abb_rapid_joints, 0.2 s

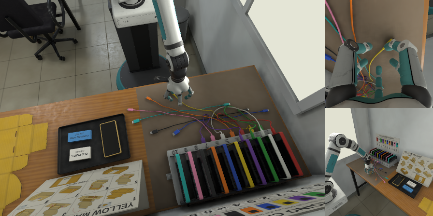R joints -14 35 105 4 33 -92, 593 141 851, 10 6 -99, -22 97 4, 61, tips 0 -39 147, 35 -13 146, 23 31 146, -23 31 147, -37 -12 146. Torso joints 654. Base. Camera 953 3 1599, -38 6 -92, 20 98 -2
MoveAbsJ [-13.9,35.0,105.5,3.6,33.2,-91.7], vmax, fine, tool0;
g_MoveTo 61.3;
Set_thumb [0.0,-38.8,146.8];
Set_index [34.6,-13.0,145.9];
Set_middle [22.5,31.1,146.4];
Set_ring [-22.9,31.3,146.7];
Set_little [-37.2,-12.2,146.3];
Set_torso [654.1];
Set_base [0.0,0.0,0.0];

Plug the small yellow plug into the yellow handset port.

MoveAbsJ [-14.2,35.4,105.6,3.8,32.4,-91.5], vmax, fine, tool0;
g_MoveTo 60.9;
Set_thumb [0.0,-38.3,146.8];
Set_index [38.2,-11.6,147.1];
Set_middle [22.5,31.2,146.3];
Set_ring [-22.9,31.4,146.7];
Set_little [-37.3,-12.2,146.2];
Set_base [-0.1,-0.2,0.0];
